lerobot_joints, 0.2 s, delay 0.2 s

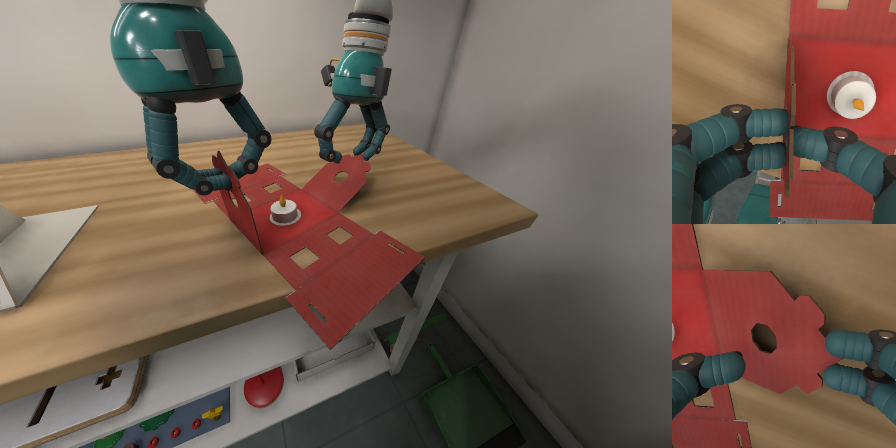R joints 71 72 -54 106 87 -81 127, 473 -257 51, -3 14 -99, 19 -97 -14, 46, tips 0 -32 129, 12 31 131, -12 31 131. L joints 93 23 -63 92 -106 99 6, 434 -58 80, -1 0 -100, 19 -98 -1, 0, tips 0 10 129, 12 -4 130, -12 -4 130. Torso joints 422. Base. Head -32 39. Camera 174 -45 206, 66 -41 -63, -53 -85 0
{"right_j1.pos": 71.1, "right_j2.pos": 72.2, "right_j3.pos": -54.0, "right_j4.pos": 105.7, "right_j5.pos": 87.1, "right_j6.pos": -80.6, "right_j7.pos": 126.8, "right_grip.pos": 36, "right_thumb_x.pos": 0.0, "right_thumb_y.pos": -31.5, "right_thumb_z.pos": 129.3, "right_index_x.pos": 11.5, "right_index_y.pos": 31.4, "right_index_z.pos": 130.9, "right_middle_x.pos": -11.5, "right_middle_y.pos": 31.3, "right_middle_z.pos": 131.0, "left_j1.pos": 93.1, "left_j2.pos": 22.9, "left_j3.pos": -63.0, "left_j4.pos": 92.4, "left_j5.pos": -105.8, "left_j6.pos": 99.0, "left_j7.pos": 6.3, "left_grip.pos": 0, "left_thumb_x.pos": 0.0, "left_thumb_y.pos": 9.7, "left_thumb_z.pos": 129.1, "left_index_x.pos": 11.5, "left_index_y.pos": -4.0, "left_index_z.pos": 130.2, "left_middle_x.pos": -11.5, "left_middle_y.pos": -4.0, "left_middle_z.pos": 130.1, "t1.pos": 422.5, "forward.pos": 0.0, "left.pos": 0.0, "turn_left.pos": 0.0, "pan.pos": -31.7, "tilt.pos": 38.9}

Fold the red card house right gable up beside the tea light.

{"right_j1.pos": 70.6, "right_j2.pos": 73.2, "right_j3.pos": -47.6, "right_j4.pos": 106.6, "right_j5.pos": 99.4, "right_j6.pos": -78.9, "right_j7.pos": 124.6, "right_grip.pos": 34, "right_thumb_x.pos": 0.0, "right_thumb_y.pos": -31.6, "right_thumb_z.pos": 129.3, "right_index_x.pos": 11.5, "right_index_y.pos": 28.9, "right_index_z.pos": 130.4, "right_middle_x.pos": -11.5, "right_middle_y.pos": 27.7, "right_middle_z.pos": 130.2, "left_j1.pos": 92.8, "left_j2.pos": 22.8, "left_j3.pos": -63.3, "left_j4.pos": 92.0, "left_j5.pos": -106.1, "left_j6.pos": 98.6, "left_j7.pos": 6.1, "left_grip.pos": 0, "left_thumb_x.pos": 0.0, "left_thumb_y.pos": -4.3, "left_thumb_z.pos": 120.8, "left_index_x.pos": 11.5, "left_index_y.pos": 8.7, "left_index_z.pos": 122.2, "left_middle_x.pos": -11.5, "left_middle_y.pos": 8.6, "left_middle_z.pos": 122.2, "t1.pos": 422.2, "forward.pos": 0.0, "left.pos": 0.1, "turn_left.pos": 0.0, "pan.pos": -31.7, "tilt.pos": 38.9}
